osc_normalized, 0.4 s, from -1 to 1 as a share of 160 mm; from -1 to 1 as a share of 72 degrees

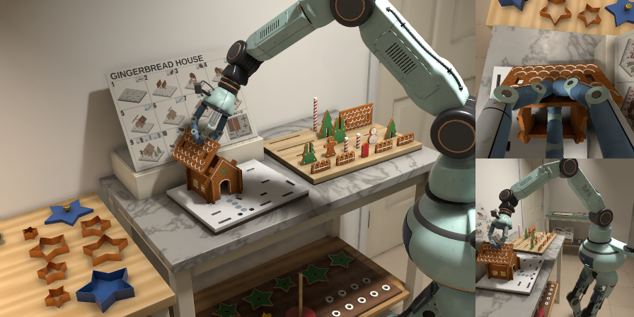R 629 15 1053, 38 52 -77, 49 -81 -31, 3, tips 0 -10 145, 6 1 144, -11 6 147. Camera 101 1226 1628, 30 -85 -44, -95 -31 -5

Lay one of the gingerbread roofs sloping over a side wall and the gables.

[-0.020, -0.010, -0.177, 0.009, 0.006, -0.008, 1.00, 0.000, 0.000, 0.000, 0.000, 0.008, 0.001, -0.001, -0.007, -0.006]
